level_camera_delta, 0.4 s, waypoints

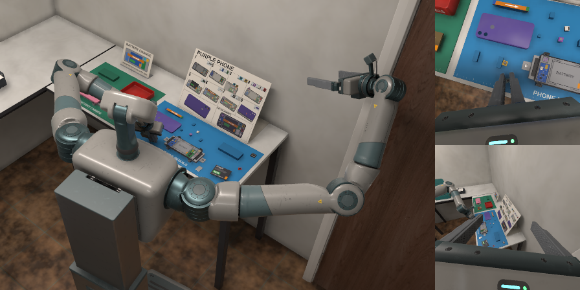R 411 944 1271, -49 44 75, 86 13 49, 128. L -213 1520 1536, 10 91 40, 97 0 -22, 12. Base. Camera 1537, 4 71 70, 100 -5 0

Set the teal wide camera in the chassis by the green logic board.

R500500501500500500500 L547470489500513500497
